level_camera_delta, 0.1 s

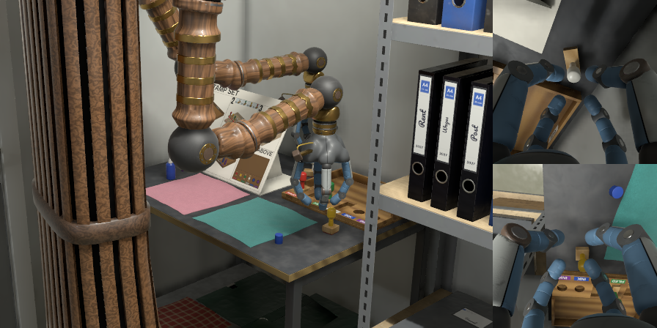R 199 713 1759, 0 100 0, -6 0 100, 47, tips 0 -34 179, 33 0 179, 0 34 179, -34 0 179. L 229 733 2271, 5 100 5, -41 -2 91, 48, tips 0 34 179, 33 0 179, 0 -34 179, -34 0 179. Base. Camera 841, 0 33 94, 100 -1 0

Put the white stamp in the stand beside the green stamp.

R500500500500500500501t500500500i500500500m500500500r500500500 L500522501497501504491t500496500i495500500m500505500r505500500 B500500500
